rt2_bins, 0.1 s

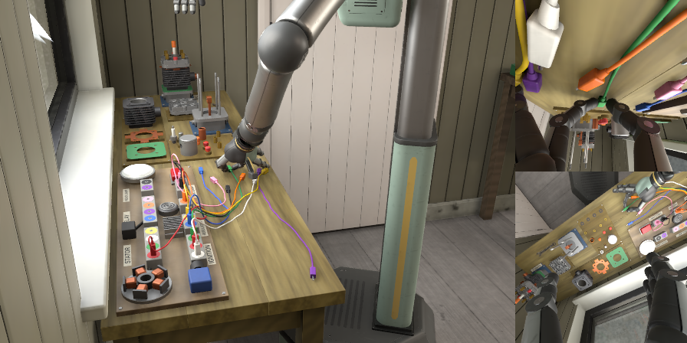R 545 40 454, 0 0 -100, 0 100 0, 126, tips 0 -75 145, 23 74 147, 0 74 147, -23 74 147. L 399 195 17, 43 -50 -75, 78 63 3, 11, tips 0 16 145, 23 -105 127, 0 -12 147, -23 -103 129. Base. Camera -32 1587 686, 22 -88 -43, -97 -24 -1

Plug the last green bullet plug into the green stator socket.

0 128 128 128 128 128 128 0 128 128 128 128 128 128 128 128 128 128 128 128 128 128 128 128 128 128 255 128 120 124 128 130 129 128 139 122 128 130 130 128 128 128
